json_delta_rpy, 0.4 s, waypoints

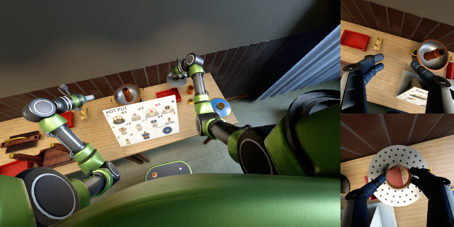R 705 -197 199, 39 -3 -92, -7 -100 0, 50, tips 0 -33 145, 12 34 146, -12 34 146. L 542 352 322, 55 15 -82, 27 -96 0, 58, tips 0 38 146, 12 -37 147, -12 -37 147. Base. Camera 96 -13 907, 43 -10 -90, -22 -98 0

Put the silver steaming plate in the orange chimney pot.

{"right": {"position": {"x": -4.9, "y": 150.6, "z": 56.0}, "rotation": {"roll": 0.2, "pitch": -0.1, "yaw": 14.1}, "grip": 0.28, "thumb": {"thumb_x": 0.0, "thumb_y": 21.8, "thumb_z": -5.9}, "index": {"index_x": 0.0, "index_y": -18.0, "index_z": -4.0}, "middle": {"middle_x": 0.0, "middle_y": -16.9, "middle_z": -3.2}}, "left": {"position": {"x": -0.1, "y": 0.2, "z": -0.1}, "thumb": {"thumb_x": 0.0, "thumb_y": -0.3, "thumb_z": -0.4}, "middle": {"middle_x": 0.0, "middle_y": -0.4, "middle_z": 0.0}}}
